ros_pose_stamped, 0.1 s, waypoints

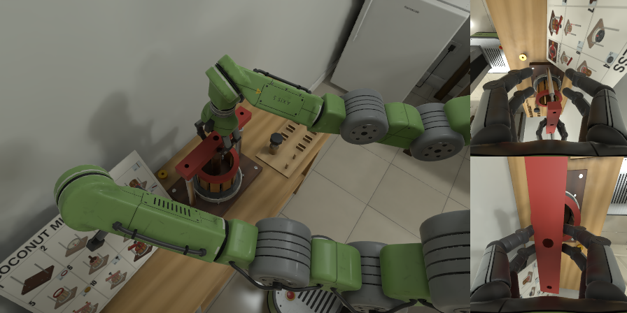R 603 104 266, 15 -2 -99, -99 -1 -15, 38, tips 18 -26 146, 18 27 146, -18 27 146, -18 -26 146. L 573 383 293, 10 -26 -96, 99 2 10, 50, tips 19 33 147, 18 -33 146, -18 -32 147, -18 33 146. Base. Camera 291 466 928, 30 -45 -84, -78 -62 5
right_pose: {position: {x: 0.6028, y: 0.1041, z: 0.2658}, orientation: {x: -0.708, y: 0.703, z: -0.058, w: 0.045}}
right_gripper: {position: 0.0377}
right_thumb: {thumb_x: 0.0184, thumb_y: -0.0262, thumb_z: 0.1458}
right_index: {index_x: 0.0184, index_y: 0.0275, index_z: 0.1458}
right_middle: {middle_x: -0.0184, middle_y: 0.0274, middle_z: 0.1457}
right_ring: {ring_x: -0.0184, ring_y: -0.0263, ring_z: 0.1458}
left_pose: {position: {x: 0.5732, y: 0.3832, z: 0.2934}, orientation: {x: 0.697, y: 0.703, z: -0.056, w: 0.128}}
left_gripper: {position: 0.0502}
left_thumb: {thumb_x: 0.0187, thumb_y: 0.0334, thumb_z: 0.1465}
left_index: {index_x: 0.0184, index_y: -0.0328, index_z: 0.1465}
left_middle: {middle_x: -0.0184, middle_y: -0.0324, middle_z: 0.1466}
left_ring: {ring_x: -0.0184, ring_y: 0.0331, ring_z: 0.1465}
base: {forward: 0.0000, left: 0.0000, turn_left: 0.000}

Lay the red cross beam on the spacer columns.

right_pose: {position: {x: 0.6028, y: 0.1041, z: 0.2508}, orientation: {x: -0.708, y: 0.702, z: -0.060, w: 0.048}}
right_gripper: {position: 0.0234}
right_thumb: {thumb_x: 0.0184, thumb_y: 0.0040, thumb_z: 0.1324}
right_index: {index_x: 0.0184, index_y: -0.0157, index_z: 0.1243}
right_middle: {middle_x: -0.0184, middle_y: -0.0156, middle_z: 0.1244}
right_ring: {ring_x: -0.0184, ring_y: 0.0159, ring_z: 0.1243}
left_pose: {position: {x: 0.5724, y: 0.3829, z: 0.2932}, orientation: {x: 0.700, y: 0.701, z: -0.054, w: 0.127}}
left_gripper: {position: 0.0507}
left_thumb: {thumb_x: 0.0187, thumb_y: 0.0331, thumb_z: 0.1465}
left_index: {index_x: 0.0184, index_y: -0.0321, index_z: 0.1465}
left_middle: {middle_x: -0.0184, middle_y: -0.0319, middle_z: 0.1466}
left_ring: {ring_x: -0.0184, ring_y: 0.0334, ring_z: 0.1465}
base: {forward: 0.0000, left: -0.0009, turn_left: 0.000}
